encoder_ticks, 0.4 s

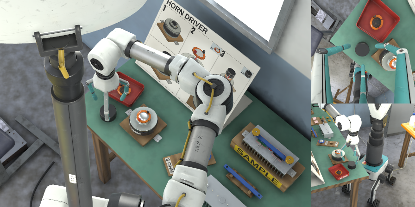R joints 102 13 -100 81 -85 81 -3, 549 80 71, 0 0 -100, -32 -95 0, 91, tips 0 -52 200, 45 26 199, -45 26 199. Torso joints 246. Camera -304 -195 1630, 50 6 -87, 19 -98 3
3208,2194,905,2972,1084,2973,2009,91,0,-52,200,45,26,199,-45,26,199,246

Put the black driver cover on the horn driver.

3197,2193,898,2973,1072,2958,1882,91,0,-53,199,45,26,200,-44,25,199,246
